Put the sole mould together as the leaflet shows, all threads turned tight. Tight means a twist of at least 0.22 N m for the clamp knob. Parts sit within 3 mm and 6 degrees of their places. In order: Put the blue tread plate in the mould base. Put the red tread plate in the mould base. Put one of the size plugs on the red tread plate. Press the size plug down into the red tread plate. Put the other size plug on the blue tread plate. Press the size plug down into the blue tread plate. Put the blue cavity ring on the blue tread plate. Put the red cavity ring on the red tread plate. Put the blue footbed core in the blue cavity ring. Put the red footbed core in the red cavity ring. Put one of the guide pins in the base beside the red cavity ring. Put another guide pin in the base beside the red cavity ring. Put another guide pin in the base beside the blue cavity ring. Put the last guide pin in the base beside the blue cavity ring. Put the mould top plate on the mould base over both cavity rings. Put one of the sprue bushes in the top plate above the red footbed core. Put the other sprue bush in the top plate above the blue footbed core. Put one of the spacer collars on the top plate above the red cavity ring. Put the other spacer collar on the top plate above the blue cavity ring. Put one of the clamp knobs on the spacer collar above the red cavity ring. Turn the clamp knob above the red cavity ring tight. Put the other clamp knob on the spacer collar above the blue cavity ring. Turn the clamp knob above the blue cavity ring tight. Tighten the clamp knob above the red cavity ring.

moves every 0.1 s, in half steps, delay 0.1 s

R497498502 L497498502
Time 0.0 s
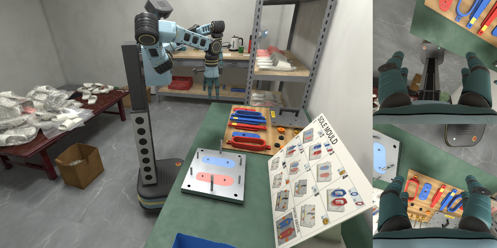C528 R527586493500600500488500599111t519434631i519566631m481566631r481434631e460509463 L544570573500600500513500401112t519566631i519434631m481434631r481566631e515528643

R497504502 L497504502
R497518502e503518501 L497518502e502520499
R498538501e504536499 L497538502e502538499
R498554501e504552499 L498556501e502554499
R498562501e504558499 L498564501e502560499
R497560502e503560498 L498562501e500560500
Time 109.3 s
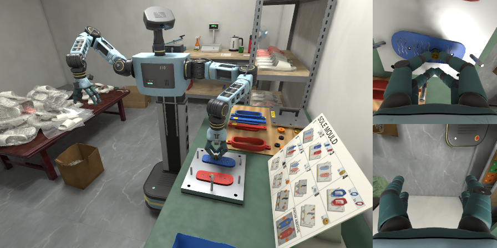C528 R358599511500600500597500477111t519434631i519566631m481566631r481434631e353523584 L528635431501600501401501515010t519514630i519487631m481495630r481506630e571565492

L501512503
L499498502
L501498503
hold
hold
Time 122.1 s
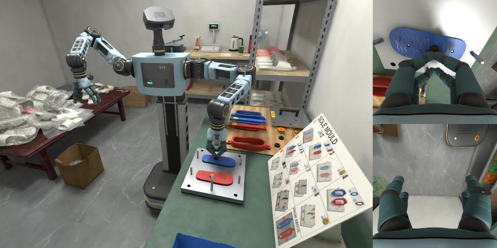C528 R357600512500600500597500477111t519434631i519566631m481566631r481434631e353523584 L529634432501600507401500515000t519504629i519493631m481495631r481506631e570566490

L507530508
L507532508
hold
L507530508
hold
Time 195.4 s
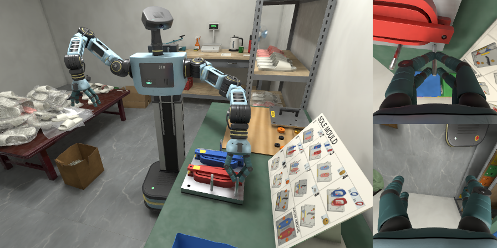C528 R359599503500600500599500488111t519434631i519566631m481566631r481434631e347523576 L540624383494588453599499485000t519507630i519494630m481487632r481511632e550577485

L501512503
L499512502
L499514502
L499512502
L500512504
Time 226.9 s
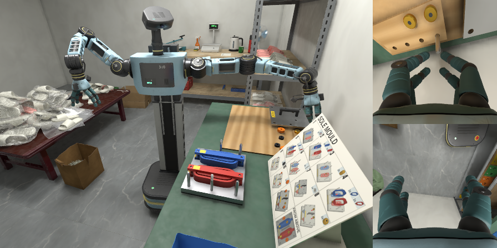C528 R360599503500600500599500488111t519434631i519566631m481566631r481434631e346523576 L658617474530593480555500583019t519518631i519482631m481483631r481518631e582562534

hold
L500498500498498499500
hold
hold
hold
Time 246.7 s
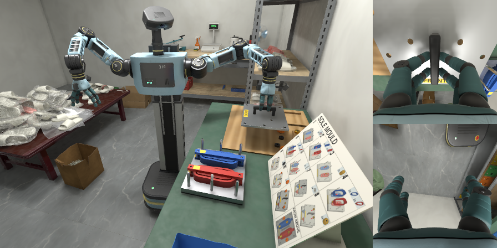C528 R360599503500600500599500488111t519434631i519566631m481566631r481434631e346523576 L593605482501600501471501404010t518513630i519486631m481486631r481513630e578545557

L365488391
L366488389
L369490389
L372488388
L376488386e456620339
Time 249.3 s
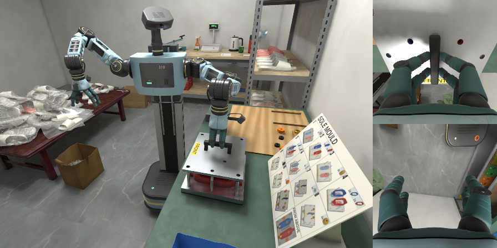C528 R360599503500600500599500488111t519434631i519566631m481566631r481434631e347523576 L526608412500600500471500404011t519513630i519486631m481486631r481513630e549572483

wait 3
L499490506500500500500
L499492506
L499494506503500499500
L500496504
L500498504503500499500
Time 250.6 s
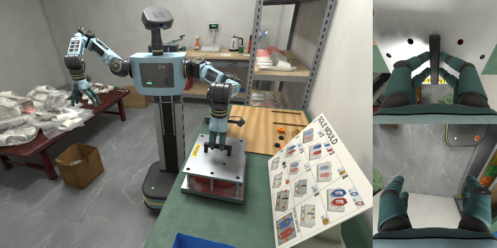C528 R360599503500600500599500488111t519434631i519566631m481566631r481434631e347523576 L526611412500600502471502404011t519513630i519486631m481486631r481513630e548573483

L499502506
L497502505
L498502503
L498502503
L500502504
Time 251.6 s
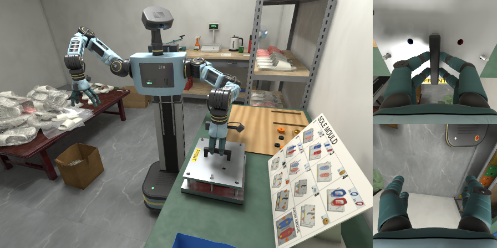C528 R360599503500600500599500488111t519434631i519566631m481566631r481434631e347523576 L526617412500600502471502404011t519513630i519486631m481486631r481513630e549575484

L498500503
L497500505
L499498506
Lt500466478i500548452
hold
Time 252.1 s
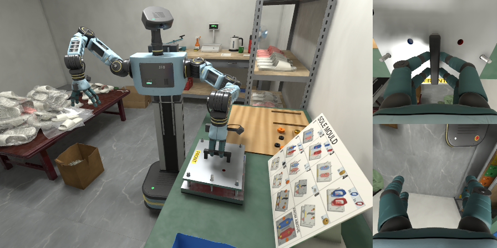C528 R359599503500600500599500488111t519434631i519566631m481566631r481434631e347523576 L526619412500600502471502404010t519513630i519486631m481487631r481513630e549576484

hold
L498502503t500473485i500542468m500541469r500460469
L498500503t500490496i500517492m500517492r500484492
Lt500501500i500499500m500499500r500501500
L501494503t500503500i500497500m500497500r500503500
L501476503t500505500i500495500m500495500r500504500
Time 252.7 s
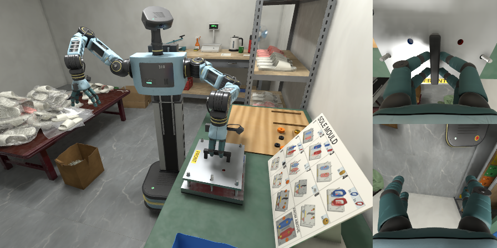C528 R359600503500600500599500488111t519434631i519566631m481566631r481434631e347523576 L526619412500600502471502404014t519515630i519485631m481485631r481515631e548576484

L506454506500496500500t500511500i500489500m500489500r500510500
L530438523498480499500r500510501
L564436544497460498500t500506501i500493500m500493500r500507501
L599454568493438496500i500498500m500498500r500503500
L623474583490424496500
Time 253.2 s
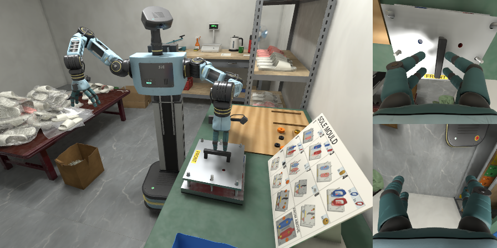C528 R359600503500600500599500488111t519434631i519566631m481566631r481434631e347523576 L531610416501600500483500401036t519526631i519474631m481474631r481525631e552574486

L635490593489416498500
L642496594489412498500
L644498594490410501500
L644498591490410501500
L646498588489410503500
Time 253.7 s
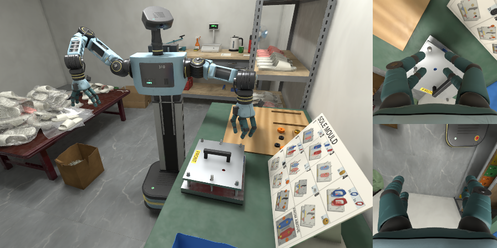C528 R359599503500600500599500488111t519434631i519566631m481566631r481434631e347523576 L558608433504600494539493408035t519526631i519474631m481474631r481525631e572573506

L648496584487410502500
L651498579486410503500
L651498575486410503500
L653498568485412505500
L654496562484412507500
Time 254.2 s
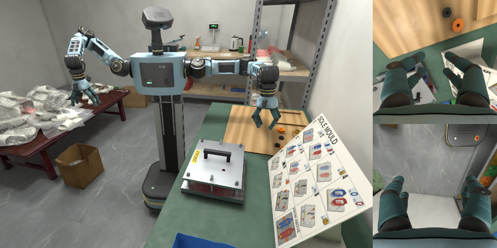C528 R359599503500600500599500488111t519434631i519566631m481566631r481434631e347523576 L588608448507599488585488449035t519526631i519474631m481474631r481525631e582563529

L657496557483412508500
L660498554483412508500e502490527
L661502552483414508500
L658512548482416510500
L646540545482422510500
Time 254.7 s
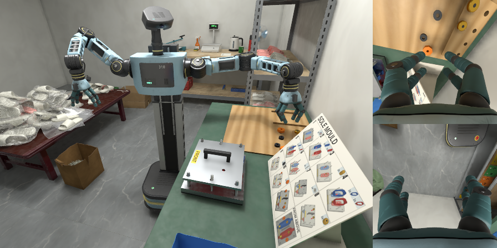C528 R359599503500600500599500488111t519434631i519566631m481566631r481434631e346523576 L619608459509598482599492507035t519526631i519474631m481474631r481525631e583558538

L628570539485430509500
L594592530490448505500
L561600519493466503500
L531586510497482501500
L511566505498492499500
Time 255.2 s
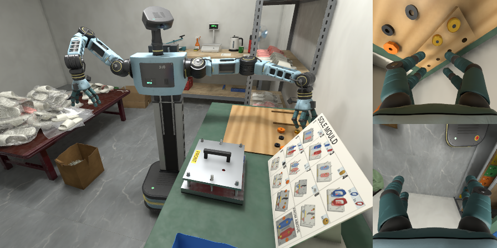C528 R360599503500600500599500488111t519434631i519566631m481566631r481434631e347523576 L641623465511597477589500546035t519526631i519474631m481474631r481525631e582562533

L503538502
hold
hold
hold
hold
hold
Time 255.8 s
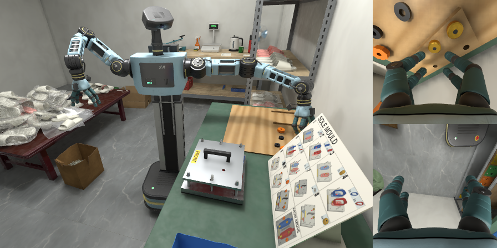C528 R360599503500600500599500488111t519434631i519566631m481566631r481434631e347523576 L642630465512597477588500548035t519526631i519474631m481474631r481525631e582565531

hold
L496500500
hold
hold
hold
L499498502
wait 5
L499512502
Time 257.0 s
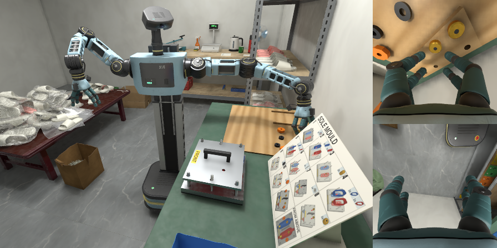C528 R360599503500600500599500488111t519434631i519566631m481566631r481434631e347523576 L642630465512597477588500548035t519526631i519474631m481474631r481525631e582565531

L499526502
L499536502
L499534502
L499522502
hold
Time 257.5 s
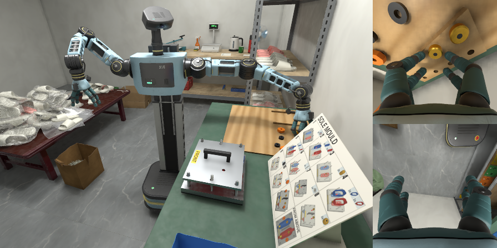C528 R360599503500600500599500488111t519434631i519566631m481566631r481434631e347523576 L642636465512597477588500548035t519526631i519474631m481474631r481525631e582566530

hold
hold
Lt500494500i500505500m500505500r500495500
hold
Li500505500m500505500
Lt500494500i500505500m500505500r500495500
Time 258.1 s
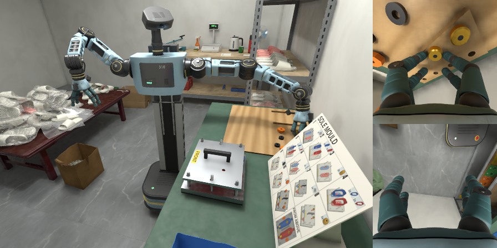C528 R360599503500600500599500488111t519434631i519566631m481566631r481434631e347523576 L642637465512597477588500548027t519521631i519478631m481478631r481522631e582567529

Lt500494500i500505500m500505500r500495500
Lt500499500i500501500m500505500
Lm500505500r500495500
Lm500505500r500496500
L499500502m500505500r500496500
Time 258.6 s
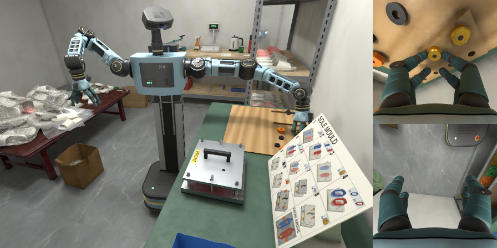C528 R359599503500600500599500488111t519434631i519566631m481566631r481434631e347523576 L642636465512597477588500548025t519520632i519479632m481485631r481516631e582567529

Lm500505500r500495500
Lm500505500
Lm500505500r500495500
Lm500505500r500495500
Lm500505500
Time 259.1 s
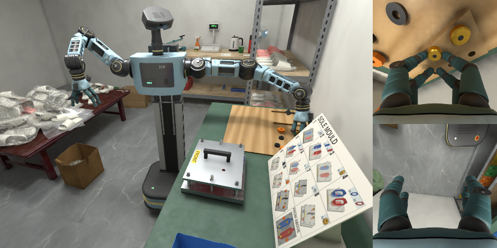C528 R359599503500600500599500488111t519434631i519566631m481566631r481434631e347523576 L642637465512597477588500548025t519520632i519479632m481492631r481510631e582567529

Lr500495500
Lt500495499i500507498m500504498r500496498
Lt500490497i500514495m500511494r500489494
Lt500486495i500521492m500518490r500483490
L499496502t500486494i500521491m500518489r500483490
L499474502i500521492m500518490r500483491
L497446501t500489496i500518493m500515492r500486493
L489404498t500493498i500512496m500509496r500491496
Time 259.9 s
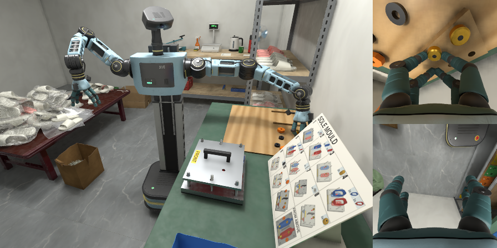C528 R360599503500600500599500488111t519434631i519566631m481566631r481434631e347523576 L642636465512597478588500548021t519518631i519480631m481495630r481506630e582566529

L478372494500502500500t500494499i500511497m500507497r500493497
L456356484500508500500t500493498i500513496m500509495r500491496
L432358472500512500500t500491497i500515495m500512494r500489495
L403382459502518501500t500489496i500517494m500514493r500487494
L377410448502522501500t500488495i500518493m500515492r500485492
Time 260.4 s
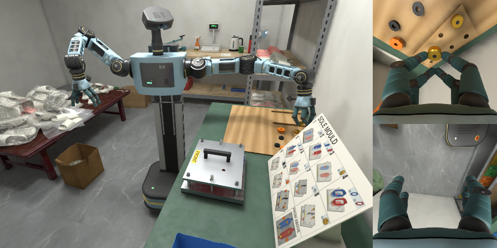C528 R360599503500600500599500488111t519434631i519566631m481566631r481434631e347523576 L638617463512597477589500546022t519518631i519480631m481495631r481506630e582561535

L359442439502526501500t500487495i500520492m500517491r500484491
L348468434502528501500t500487495i500522491m500518490r500483490
L344486429502530501500r500483491
L343496427501530503500i500521492
L344500422501530503500
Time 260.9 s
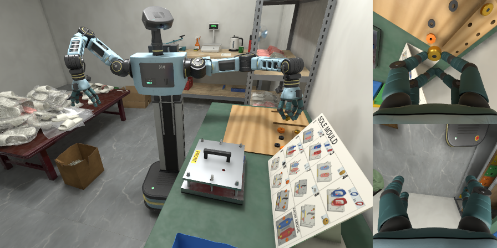C528 R359599503500600500599500488111t519434631i519566631m481566631r481434631e347523576 L611602450508597477595499530021t519518631i519480631m481495630r481506630e582560535

L346500419501530503500
L349500414501530503500e481546416
L353498411499530502500e470544404
L356496406499530502500e460534398
L358496403497530501500e448530390
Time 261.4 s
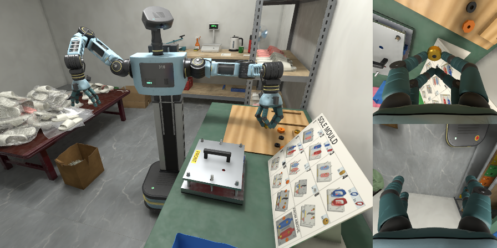C528 R359599503500600500599500488111t519434631i519566631m481566631r481434631e347523576 L581602434503597477599500510021t519518631i519480631m481495630r481506630e579567521

L360496399497530501500e436524387
L364498397497530501500e422520383
L366500394497528501500
L369508393497528501500
L373524393497528501500
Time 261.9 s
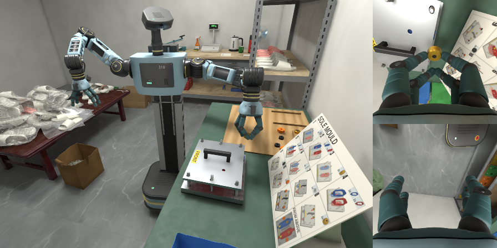C528 R359599503500600500599500488111t519434631i519566631m481566631r481434631e347523576 L554602413497597476599500490021t519518631i519480631m481495630r481506630e567572498

L380544400496526500500
L404568420496522500500
L430582443496516500500
L462578467
L483562485
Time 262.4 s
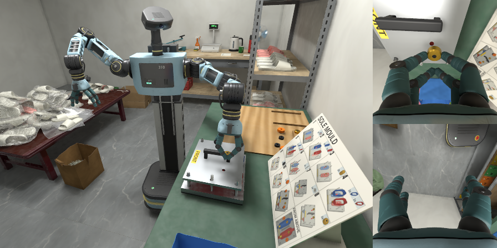C528 R359600503500600500599500488111t519434631i519566631m481566631r481434631e347523576 L532611394493597476596500473021t519518631i519480631m481495630r481506630e546573482

L496540495
hold
Lt500489497i500519493m500515492r500486493
Lt500493498i500513495m500509495r500492496
Lt500495499i500511497m500507497r500493497
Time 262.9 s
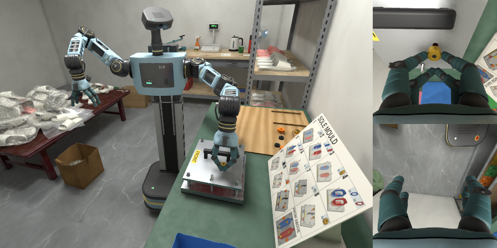C528 R359599503500600500599500488111t519434631i519566631m481566631r481434631e347523576 L529619392493597475596500472021t519518631i519480631m481495630r481506630e544576481

hold
Lt500494498
L502498504
L504500505
hold
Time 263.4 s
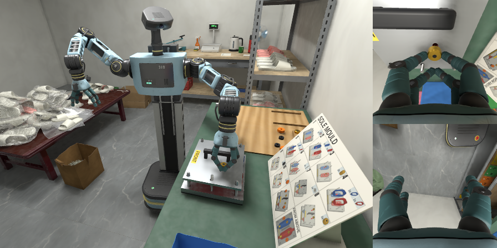C528 R359600503500600500599500488111t519434631i519566631m481566631r481434631e347523576 L529620392493597475596500472022t519519631i519480631m481495631r481506630e544576481

hold
hold
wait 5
L500500504502500501500
L501502506503500502500
L501504506
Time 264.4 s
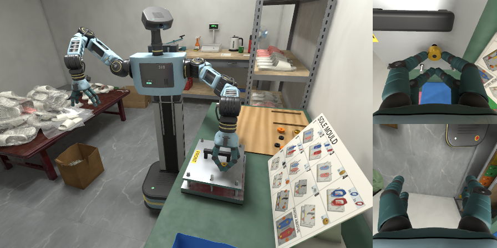C528 R359600503500600500599500488111t519434631i519566631m481566631r481434631e347523576 L530620392493597476596500472022t519518631i519480631m481495631r481506630e544576481

L502506504
L501508503502500501500
L501510503t500493498i500512496m500509496r500492496
L501510503t500492498i500514495m500511495r500490496
L501510503t500490497i500516494m500513493r500488494
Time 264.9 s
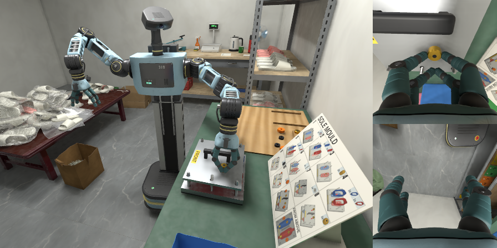C528 R359600503500600500599500488111t519434631i519566631m481566631r481434631e347523576 L530622392491597477596502472022t519518631i519480631m481495631r481506630e543576481

L501510503t500489496i500518493m500514492r500486493
L501510503t500488496i500520492m500516491r500484492
L501510503t500487495i500522491m500517490r500483491
L501508503
hold
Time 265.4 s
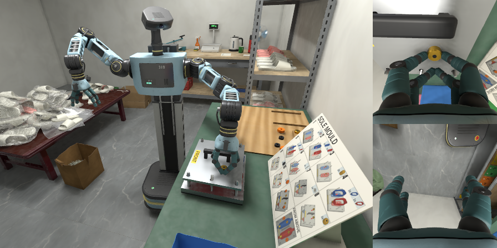C528 R359600503500600500599500488111t519434631i519566631m481566631r481434631e347523576 L530624392492597477596502472021t519518631i519480631m481495630r481506630e543577481

hold
Lt500490497i500517494m500513493r500487493
L501500503t500497499i500506498m500505498r500495498
L501498503t500501500i500499500m500499500r500501500
L501494503t500503500i500497500m500497500r500503500
L501474503t500505500i500495500m500495500r500505500
L503446507500502500500t500511500i500490500m500482500r500516500
